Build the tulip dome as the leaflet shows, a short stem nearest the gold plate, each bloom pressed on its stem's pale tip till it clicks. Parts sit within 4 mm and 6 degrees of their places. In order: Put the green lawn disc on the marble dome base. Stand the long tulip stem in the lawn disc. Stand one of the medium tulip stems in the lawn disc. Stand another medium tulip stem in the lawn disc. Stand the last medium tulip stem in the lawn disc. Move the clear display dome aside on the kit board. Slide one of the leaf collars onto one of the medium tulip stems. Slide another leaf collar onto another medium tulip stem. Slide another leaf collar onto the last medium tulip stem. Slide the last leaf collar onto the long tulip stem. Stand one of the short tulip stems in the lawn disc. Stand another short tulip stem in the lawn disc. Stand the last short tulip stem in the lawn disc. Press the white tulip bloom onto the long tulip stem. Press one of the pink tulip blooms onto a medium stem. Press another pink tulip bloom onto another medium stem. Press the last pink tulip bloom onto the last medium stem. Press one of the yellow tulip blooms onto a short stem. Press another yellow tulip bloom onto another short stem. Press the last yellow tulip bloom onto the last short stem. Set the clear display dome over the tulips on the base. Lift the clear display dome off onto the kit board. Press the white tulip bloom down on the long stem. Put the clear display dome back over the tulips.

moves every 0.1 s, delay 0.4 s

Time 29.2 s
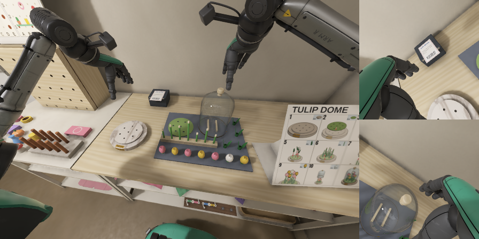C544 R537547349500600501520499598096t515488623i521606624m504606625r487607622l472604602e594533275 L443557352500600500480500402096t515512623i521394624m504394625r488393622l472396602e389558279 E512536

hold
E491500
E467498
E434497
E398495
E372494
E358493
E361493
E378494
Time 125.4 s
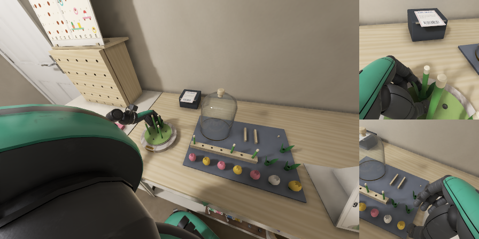C544 R589555270459591512528500596030t515524625i521569626m504570625r488570622l472572609e606542161 L462614357560579485475500403009t516470624i516436626m507456566r490458559l478460553e405588261 E542538

L481492505r500500502
L486487504m499500502r500500502l500500502
L493484502m499500502r500500502
L498482501l501500502
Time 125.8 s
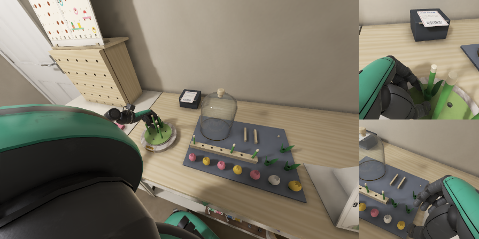C544 R588555270459591512528500596030t515524625i521569626m504570625r488570622l472572609e606542161 L458613358560579485475500403011t516472624i515435626m507456569r490458562l478460555e404587261 E542538

L500484500m500500502r500501501
L500490500m500500502r500501501
Lm500500502l500501501
L500499500t499500500m500500502r500501501
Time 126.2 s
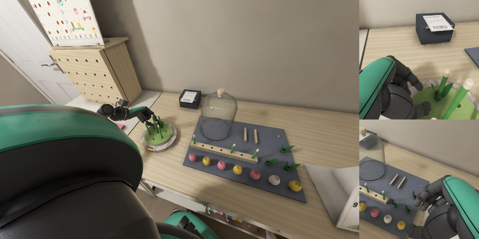C544 R589555270459591512528500596030t515524625i521569626m504570625r488570622l472572609e606542161 L454608359560579485475500403011t516472624i515434626m506456571r490458564l478460558e402586262 E542538

Lm500500502
hold
R500498500 L500498500
R500493499e499497501 L500494500e500496500
R499487499e499493501 L500487500e501491500
R499481499e498487501 L500481500e502486499
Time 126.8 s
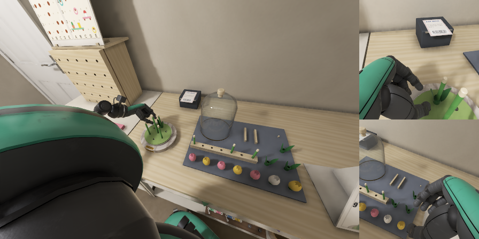C544 R588555270459591512528500596030t515524625i521569626m504570625r488570622l472572609e606542161 L454605359560579485475500403011t515472624i515434626m506457574r490460566l478461559e402585263 E542538

R499477499e497483502 L499477499e502483500
R500472500e498481503 L499473499e501481500
R500471500501500499500e498481504 L500472500500500500500e500480501
R500474500e498481503 L500473500e500480501
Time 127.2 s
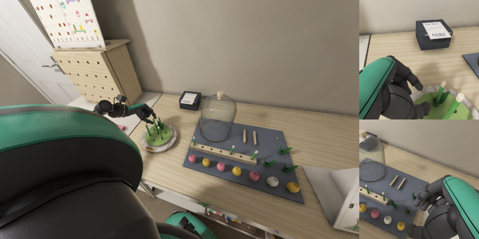C544 R589555271459591512528500596030t515524625i521569626m504570625r488570622l472572609e607544163 L455605361560579485475500403011t515472624i515434626m506457574r490460566l478461559e403587264 E542538

R500477500500500500500e498481502 L500476500e500480501
R500479500e498480502 L500479500e501481500
R500479500e498481502 L500479500e501481500
R500479500e498480501 L500479500e501480500
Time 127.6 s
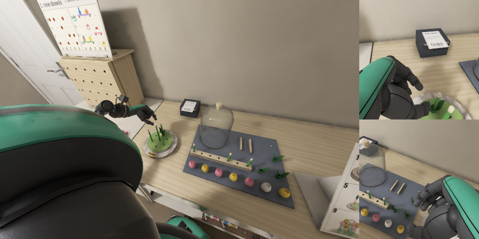C542 R592554274460591513529499596030t515524625i521569626m504570625r488570622l472572609e609547167 L458604364560579485475501403011t515472624i515434626m506457574r490460566l478461559e407589268 E542538

R500478500e498480501 L500478500e500479500
R500478500e498480501 L500478500e500479500
R500479501e498480501 L500479500e500479500
R500480501e498479501 L500479500e501479499
